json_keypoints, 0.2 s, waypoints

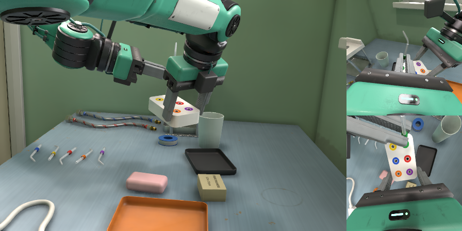R 729 -253 144, 6 43 -90, 100 -1 6, 67. L 735 -186 208, 90 -35 -26, -40 -90 -16, 8. Camera 300 -861 322, 54 81 -24, 84 -54 5
{"right": {"points": [721.6, -304.0, 252.5, 685.2, -252.5, 141.5, 772.3, -253.2, 146.9]}, "left": {"points": [627.5, -144.2, 239.7, 729.8, -198.9, 206.2, 740.8, -173.9, 210.5]}}

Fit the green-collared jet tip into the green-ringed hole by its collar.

{"right": {"points": [721.6, -304.6, 253.2, 690.3, -253.1, 142.4, 767.5, -254.0, 147.2]}, "left": {"points": [628.6, -142.9, 232.6, 732.5, -193.7, 198.8, 740.4, -175.4, 201.8]}}
